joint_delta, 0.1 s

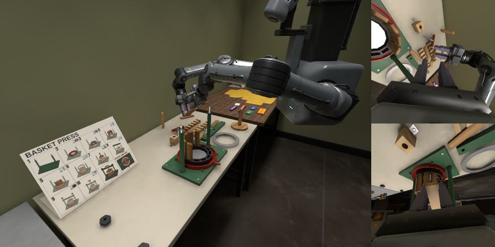R joints 102 21 -124 47 -71 68 -7, 599 -186 203, -27 59 -76, -83 -55 -13, 29. L joints 113 28 -106 102 -37 8 19, 552 -57 318, 30 -63 -71, 30 -64 70, 30. Torso joints 349. Base. Camera 516 904 664, 7 -90 -44, -100 -7 -2

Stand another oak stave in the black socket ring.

R504494505507524527602471 L501500500500499501500500 T499 B500500500
